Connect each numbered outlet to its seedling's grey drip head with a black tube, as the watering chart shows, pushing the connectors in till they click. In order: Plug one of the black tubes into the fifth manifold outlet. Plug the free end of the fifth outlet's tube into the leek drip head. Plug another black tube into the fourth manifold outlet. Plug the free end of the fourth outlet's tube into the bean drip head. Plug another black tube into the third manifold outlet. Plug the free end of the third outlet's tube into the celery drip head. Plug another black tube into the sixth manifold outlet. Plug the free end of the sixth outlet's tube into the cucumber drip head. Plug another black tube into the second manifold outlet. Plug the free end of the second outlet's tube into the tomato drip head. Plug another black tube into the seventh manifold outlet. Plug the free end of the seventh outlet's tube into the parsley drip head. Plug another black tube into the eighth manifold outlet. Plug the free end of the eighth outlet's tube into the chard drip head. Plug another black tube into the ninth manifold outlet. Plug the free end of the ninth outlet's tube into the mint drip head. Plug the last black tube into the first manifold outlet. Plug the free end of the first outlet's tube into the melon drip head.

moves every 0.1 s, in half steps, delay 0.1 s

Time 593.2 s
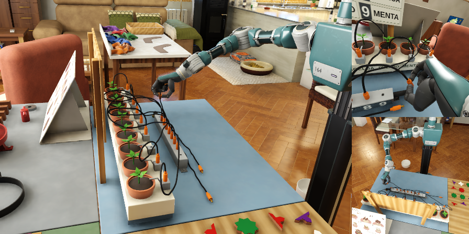C525 R492626569473586457406486531001t517536606i519558608m507545563r490542556l478542551e592566632

R504504448463514505500
R502510452465514505500
R503520456465512505500
R503530469470510504500
R503542485477508503500e506544485
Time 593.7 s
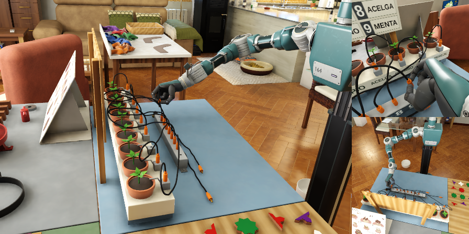C525 R492629556464567435411496545001t517536606i519558608m507545563r490542556l478542551e593577628

R503536495487506503500
R504518499
R503502500
R502498499500500500500
hold
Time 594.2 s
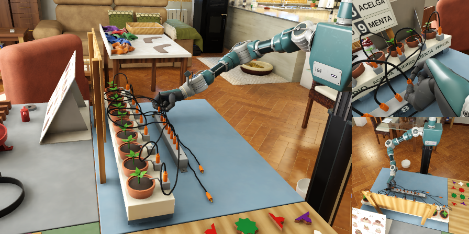C525 R492634555461561431412498548001t517536606i519558608m507545563r490542556l478542551e593581627

hold
hold
hold
hold
Rt502507496i501491494r500501500
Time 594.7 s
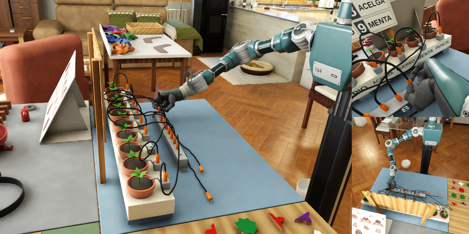C525 R492634555461561431412499548001t517536606i519558608m507545563r490542556l478542551e593581626

R504500499499500498500
R504506499497500497500
R504510499499500496500
R503512497499500496500
R503510497
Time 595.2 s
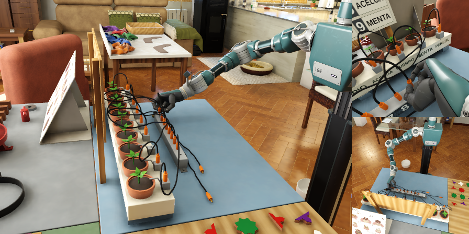C525 R492636555462561430412501548001t518535606i519558607m507545563r490543556l478542551e593581626

R503510497
R503506497
Rt500508496i501492496
Rt500510495i501491495
Rt501512494i502489494
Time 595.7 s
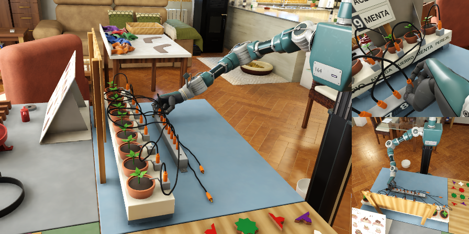C525 R492638555463561430412502548001t519535606i519558607m507545563r490543556l478542551e593582626

Rt501514492i502487492
R504498499t501517490i502485490
R502492499t501519489i500484489
R500486500t502517490i500485490
R503484500t502513493i501488493m500500499r500501499l500500499
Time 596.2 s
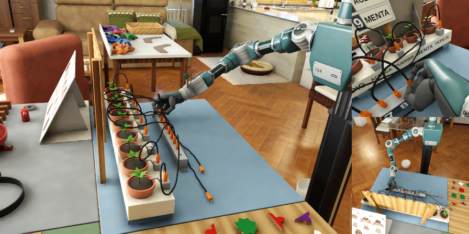C525 R492637555463561430412502548001t517535606i520558607m507545563r490543556l478542551e593581626

R504488499t502508495i501492495l500501499
R503494497
Rt501509495
Ri501493496m500500501l500499500
hold
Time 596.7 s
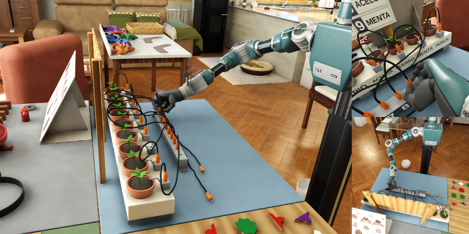C525 R492636555463561430412502548001t518535607i519557607m507545562r490544555l478543550e593580626

hold
hold
hold
R502500499498500504500
R502500499498500510500
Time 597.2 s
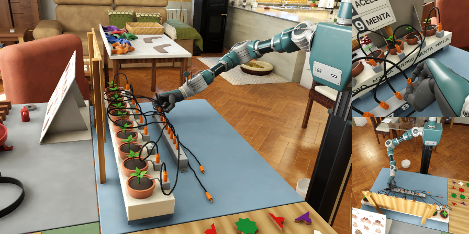C525 R492636555463561430412502548001t518535607i518558607m507545563r490544555l477542550e593581626

R502502499497500513500
R502504499497500513500
R503508500499500508500
R503508497
R502506499
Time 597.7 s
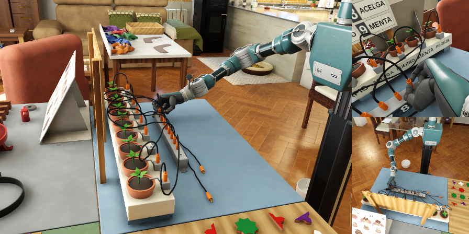C525 R492637555458556429413495548001t518535607i518558607m507545563r490544555l477542550e596587625

R503506500
R503506500
Rt500511494i502491495
Rt499513493i502489494l501500501
Rt500515491i503488492
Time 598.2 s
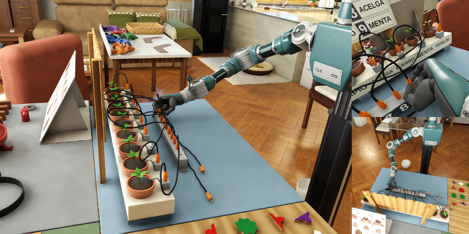C525 R492638555458556429413495548001t519535606i519557607m507545563r490544555l477542550e597588625

Rt500518489i503485490
R503506497t501519488i504484489
R505512496
R506516498500502500500
R506518495500504500500
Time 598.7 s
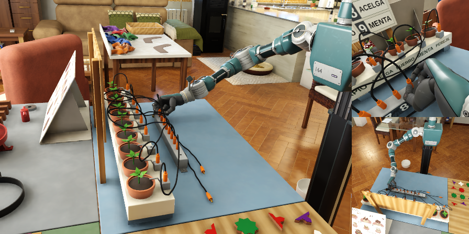C525 R492639555457556429413495548001t519535606i519557607m507545563r490544556l478542551e597589624

R509520495500510500500
R509520495502518499500e505520488
R509520492500522497500
R509520492500524497500
R509522492500522497500
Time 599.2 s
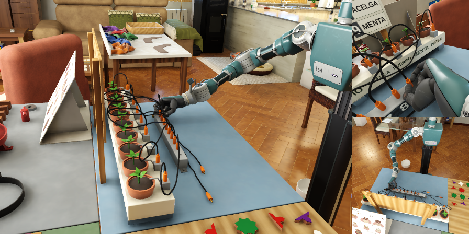C525 R492640555448555435420495560001t521535606i519557606m507545563r490544556l478542551e598593621

R508522491499518498500t498519488
R508520491500510500500
hold
hold
R508514494500500497500
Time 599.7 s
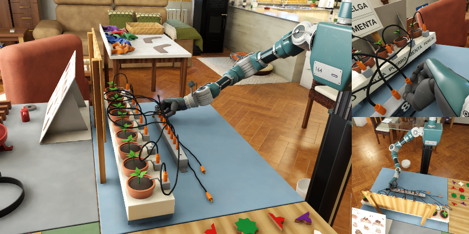C525 R492641555441555441427494568001t521536606i519558606m507545563r490544556l478542551e599597619

hold
Rt499515491i503486493
R505506496t499506497i501494498
R503498497500500500500t500499500i500500501
R502496499i500501500
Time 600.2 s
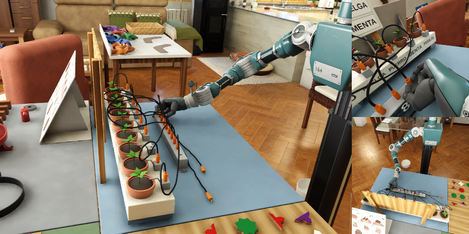C525 R492641555441556442427495569001t521535606i519558606m507545563r490544556l478542551e599596619

R504494499t500498500i500502499
R516484513t500497501i500503499
R530470527501498502500t500496500i499504500
R534442532504494499500t499496500m500499504r500499502l500499501e512436555
R529414526507488496500t498497500i499503502m500499506r500497504l501498505e501412558
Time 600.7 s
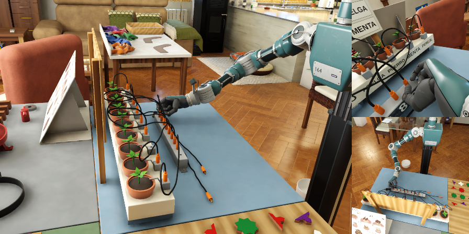C525 R496637559441556441427494568007t521531607i518562606m507545563r490544556l478542551e601589627

R521396519510484497500t498499500m500500506r500497507l500499504e500400554
R518390509512480495500t498499500m500500506r500499503l500499503
R523396487515476493500i500501500m500500505r500500502l500500502
R529410460516474492500m500499504r500500502
R534440431516476494500m500500502l501500502
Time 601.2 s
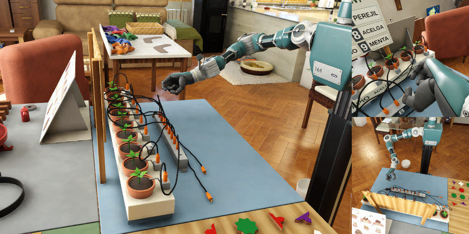C525 R503611560454565439416491553010t518529606i518564608m507544572r490541562l478540556e601567636

R534470410516478494500m500500501r500500502
R534492397513478494500r500500502l500500502
R533502395511480494500r500500502l500500502e457538458
R536506395512482495500e454538450
R534506397512482495500r500500501e453538443
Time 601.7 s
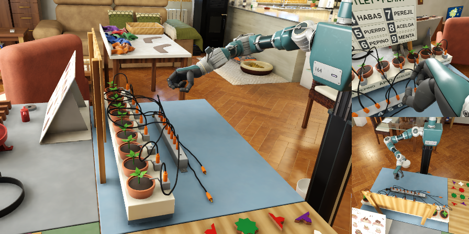C525 R512606536470575441407490535010t518529606i518565607m507544574r490541565l478540559e590576626

R533512395512480495500e453538437
R533520395513480494500
R533528398513482494500
R531536402512482495500
R532544406512480495500e471530430
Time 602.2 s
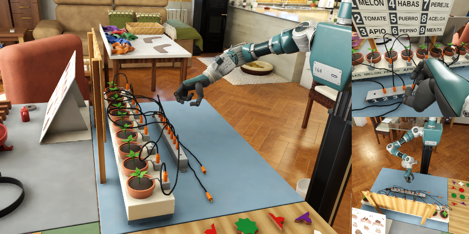C525 R521611509484583446402492517010t518529606i518565607m507544574r490541566l478540559e579586607

R531550409512482495500e474526431
R530554411512482495500e479526427
R529556409512482495500e482526424
R528558412512482495500
R528560415512482495500
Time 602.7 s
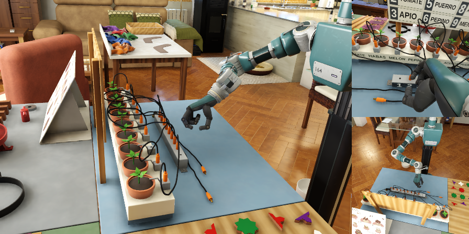C525 R529626485497589454400495498010t518529606i518565607m507544574r490541566l478540559e573593587

R526564424511482494500
R522568438509484495500
R513562466507488496500e502512465
R507550489504492499500e503506485
R502528499
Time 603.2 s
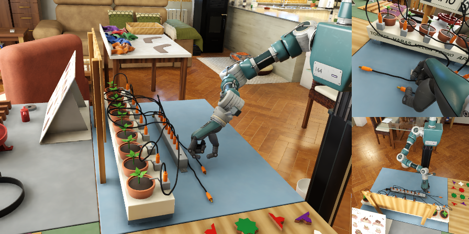C525 R534643470506592462401500484010t518529606i518565607m507544574r490541566l478540559e574598575

R503512500
hold
hold
R503502497494500499500
R503508497487498497500
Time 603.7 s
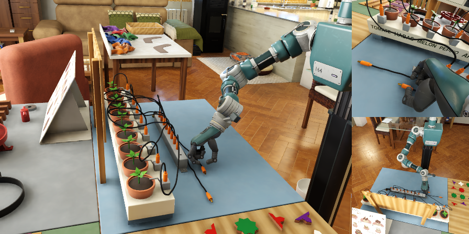C525 R535646470507592462401500483010t518529606i518565607m507544574r490541566l478540559e574599575

R504516499482498497500
R506520501479498497500
R508522501486498499500
R510520500
R513516500
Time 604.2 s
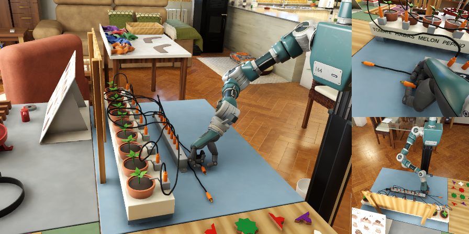C525 R536650470510586450402500481010t518529606i518565607m507544574r490541566l478540559e578603579

R514512501
R511506501
R506504501
Rt499500500l501499500
hold
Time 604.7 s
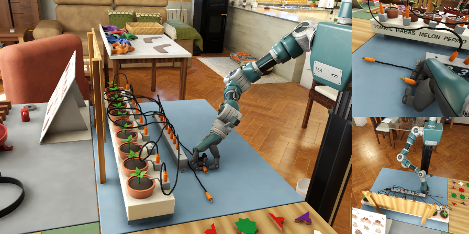C525 R538652470509586450402500482010t518529606i518565607m507544574r490541566l479539559e580604579

Rt499502500i500498500
Rt499505500i500496500
hold
Ri500496500
Ri501496501
Ri501496501
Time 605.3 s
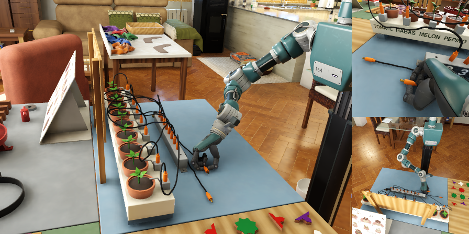C525 R538652470510586449402500482003t518534606i518560607m507544574r490541566l479539559e579604579

Rt500502500i501496500
Rt500502499i500496498
Rt501510495i502489494m500500498r500500498l500501498
Rt502517490i503484489m500500497r500500497l500500497
R503498500t502519489i503483489m500500497
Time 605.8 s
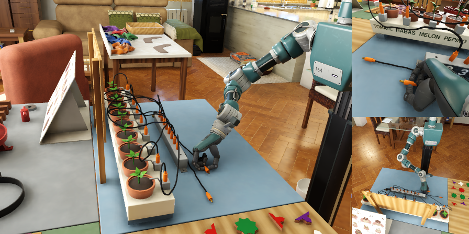C525 R538652470510586450402500482000t518535606i520556607m507544572r490541564l479539558e580604579

R501472504503498503500i502483489m500500497r500500497l501500497
R496440514509496508500t502517490i503484490m500500497r500500497e476468515
R491418533514494514500t501513493i502487493m500500497l501501498e467452530
R486412553518490516500t501509495i502491495m500500497r500500497l500500498
R484412562521488516500t501512494i502489494m500500497l500500498
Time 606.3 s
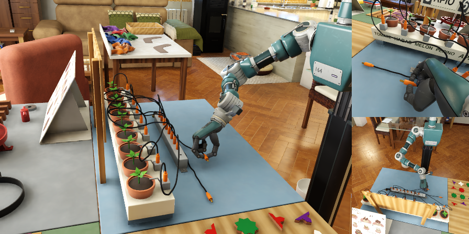C525 R535637477504591458403493477000t518535606i520556608m507544567r490540560l479540554e574595586

R484410565521488516500t501514492i501487492m500500497r500501497l500500498
R485410564522488518500t502516491i501485491m500500497l500501498
R485410564522488518500t502518489i501484489m500501498e485432548
R483410564522488518500t503519488i502482488m500501498r499501499l500501499e488430549
R484412565522488518500l500501499e495436548
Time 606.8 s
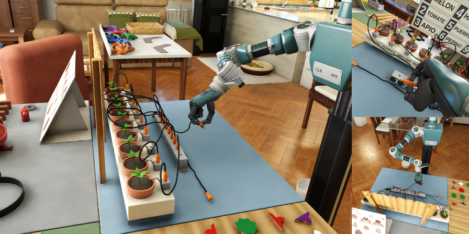C525 R530614496492597476408483464000t517536606i519556608m507545563r490541557l479540551e570578599

R485412564521488516500e501440546
R485410564521488516500t502517489i503484489r500501499l500501500e505438547
R484410565521488519500t502515491i503486491l500501500
R484414565521488519500t502511493i502489493r500501499
R479418566522488518500t501508495i502492495r500501499
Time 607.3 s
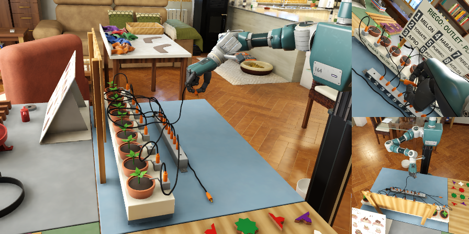C525 R524591514476597493416476451000t518536606i519556608m507545562r490543556l478542551e572563611

R474422568522488518500
R465430573524488519500
R454442577525488521500
R441458577525488521500
R433472576522488521500t501510495i501491495
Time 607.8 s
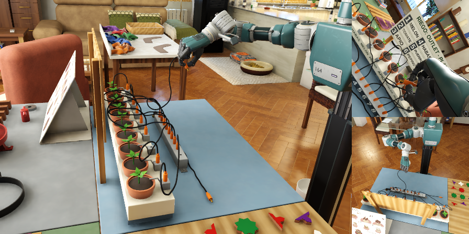C525 R511574535459591510427474436000t518535606i520556608m507545562r490543556l478542551e578554621

R426486574522488521500t501512494i501489494e526486528
R422496572522488521500t501514492i501488492
R421502571521488519500t502516491i502486491
R421506571522488518500t502518489i502484489
R421506571521490519500t503520488i502483488
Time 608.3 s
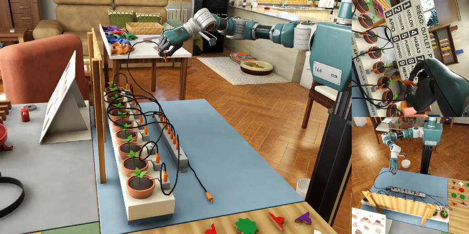C525 R489573555443579521440477424000t518536606i519556607m507545562r490543556l478542551e583553626

R419508569522490521500t503519488
R421514568522488521500
R424524565523486522500
R432546559526486522500
R443570550526486522500
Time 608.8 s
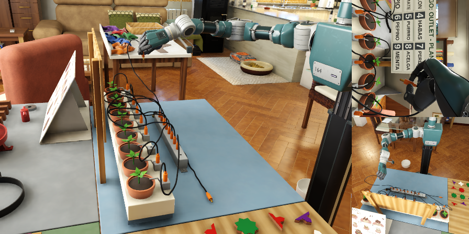C525 R467578573426561529453484413000t518536606i519556608m507545562r490543556l478542551e582555625

R463590533525486524500
R483606517523488522500
R497610503521488519500
R503602497518490516500t502515491i503486491
R505582496515492511500t501510494i502490494m500501499l500500499
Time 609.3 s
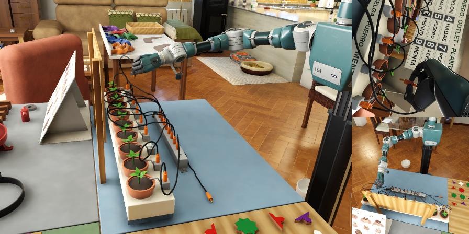C525 R460604578414541530465494406000t518536606i519556607m507545562r490543556l478542551e582568622

R506560498509496508500t500508496i501492496
R504530499505498506500
Rt501509495i501491495m500499501l501500501
hold
hold
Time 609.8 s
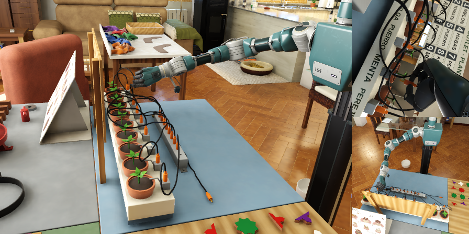C525 R460612578411536530467497406000t518535606i519556608m507545562r490543555l478542550e584576620

hold
hold
R505498496
hold
hold
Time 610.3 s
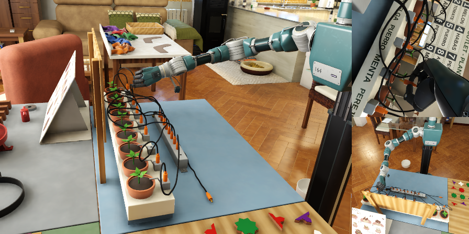C525 R460612578411536530467497406000t518535606i519556608m507545563r490543555l478542551e584576620

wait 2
R502502499
R497506497499500498500
R493510495
R492512496500500497500
R492514496
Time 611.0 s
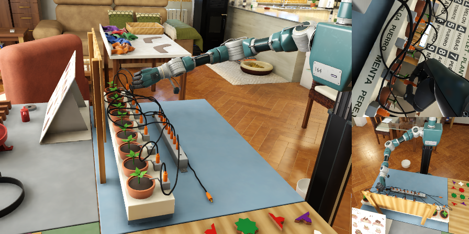C525 R459615577412537529467497406000t518535606i519556608m507545563r490543555l478542551e582576618

R492514496
R492516494499500498500
R492514494
R496512498
R502512499
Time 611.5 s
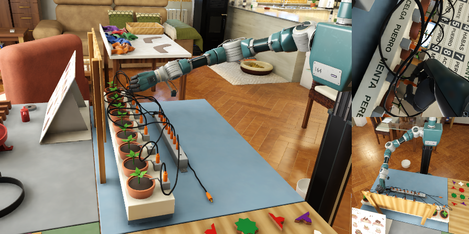C525 R456619576412538529467497406000t518535606i519556608m507545563r490543555l478542551e579577615

R503510497
R503508497
hold
R504502499t501511495i502490495
Rt501513494i502488493
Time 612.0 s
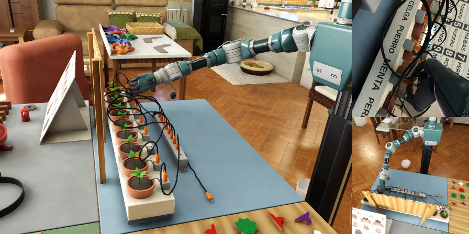C525 R456621576412538529467497406000t518535606i520556608m507545563r490543555l478542551e579578614

Rt501515493i502486492
Rt502517491i501484490
Rt503518489i503483488
Rt503520488i504481487
hold
